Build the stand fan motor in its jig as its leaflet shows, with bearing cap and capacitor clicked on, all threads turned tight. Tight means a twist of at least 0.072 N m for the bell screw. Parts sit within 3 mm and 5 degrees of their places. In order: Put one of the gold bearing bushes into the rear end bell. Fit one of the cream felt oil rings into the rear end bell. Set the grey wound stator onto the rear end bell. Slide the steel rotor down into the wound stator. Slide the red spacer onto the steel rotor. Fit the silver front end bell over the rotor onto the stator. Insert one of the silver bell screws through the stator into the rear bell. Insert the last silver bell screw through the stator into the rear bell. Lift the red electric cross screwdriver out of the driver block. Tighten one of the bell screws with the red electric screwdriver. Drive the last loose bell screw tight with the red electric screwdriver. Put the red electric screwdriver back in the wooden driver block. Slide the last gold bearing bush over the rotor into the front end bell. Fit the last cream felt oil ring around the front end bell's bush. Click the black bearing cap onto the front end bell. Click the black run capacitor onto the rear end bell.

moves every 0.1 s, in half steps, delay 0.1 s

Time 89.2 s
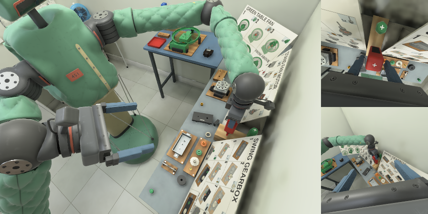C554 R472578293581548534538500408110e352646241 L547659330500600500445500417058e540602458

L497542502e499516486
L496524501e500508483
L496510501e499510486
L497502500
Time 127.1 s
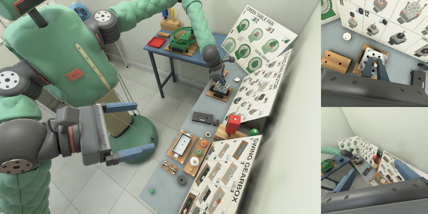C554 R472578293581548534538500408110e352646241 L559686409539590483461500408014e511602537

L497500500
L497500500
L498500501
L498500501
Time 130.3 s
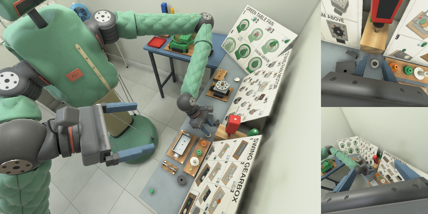C554 R472578293581548534538500408110e352646241 L527694339550581469447500415041e535625475

L497500492
hold
hold
hold
hold
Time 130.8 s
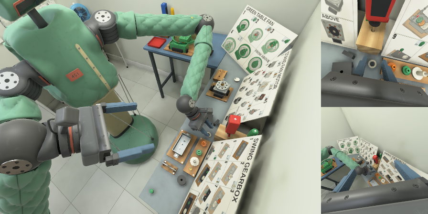C554 R472578293581548534538500408110e352646241 L526695337551580468447500415041e535626473

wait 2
L498516501
L498538501
L498544501
L498538501
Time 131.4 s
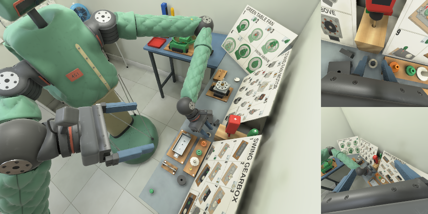C554 R472578293581548534538500408110e352646241 L526701337550580468447500415041e535628473

L496526501e498514487
L497514500e501504487
hold
L498498501
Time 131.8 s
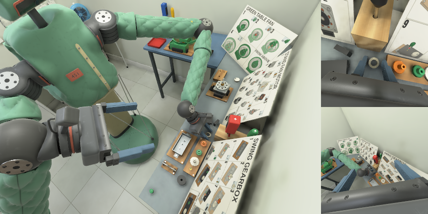C554 R472578293581548534538500408110e352646241 L526706337551580468447500415041e534631472

L498496501500500500487
L498498501
hold
hold
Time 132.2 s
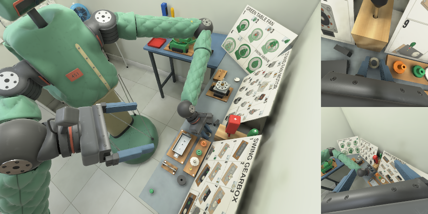C554 R472578293581548534538500408110e352646241 L526706337550580468447500415029e534631472

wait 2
L498480501
L499458506
L508436521
L509440528500498500500
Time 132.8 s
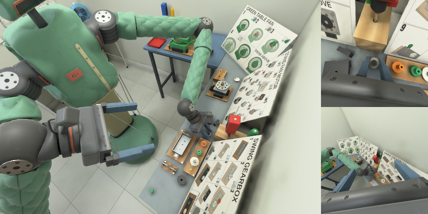C554 R472578293581548534538500408110e352646241 L527702337551580468447500415028e534629473

L506466518
hold
hold
hold
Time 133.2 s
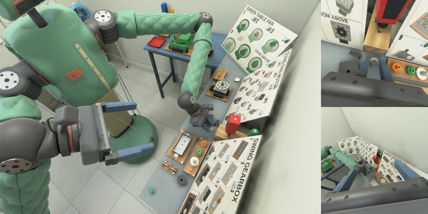C554 R472578293581548534538500408110e352646241 L528694341551580468447500415028e534626478

hold
hold
L500480507
L506464518
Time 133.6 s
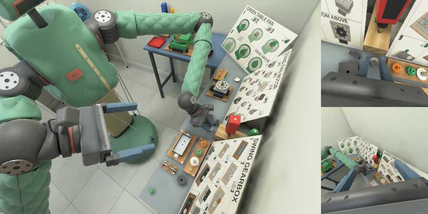C554 R472578293581548534538500408110e352646241 L528694341551580468447500415028e534626478

L518458544500498500500
L528460569500494500500
L535458581500494500500e487464577
L537458584500496500500e482460580
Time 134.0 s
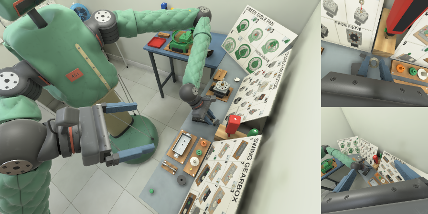C554 R472578293581548534538500408110e352646241 L533687350551580470449500414028e533621488

L539458588500494500500e477462584
L537460587500494500500
L537458587500494500500
L538458586500494500500
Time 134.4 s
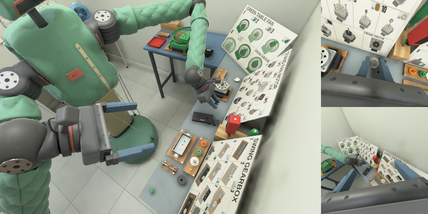C554 R472578293581548534538500408110e352646241 L540679367552580471452499412028e527612508

L537458587502496499500
L536458586502496499500
L537460587500494500500
L538466586500494500500
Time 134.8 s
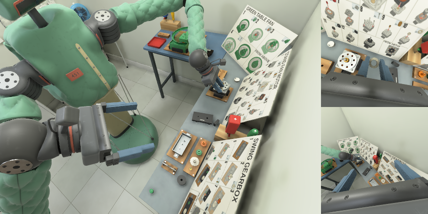C554 R472578293581548534538500408110e352646241 L549671386554580473455500411028e518604528

L535492578500494500500
L529524570
L518550544
L508564521
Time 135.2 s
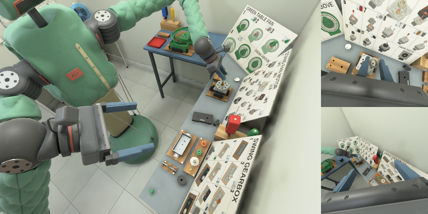C554 R472578293581548534538500408110e351646241 L558668406554580475459499409028e507599542

L501556504
L497538500500498500500
L496522501
L496512501
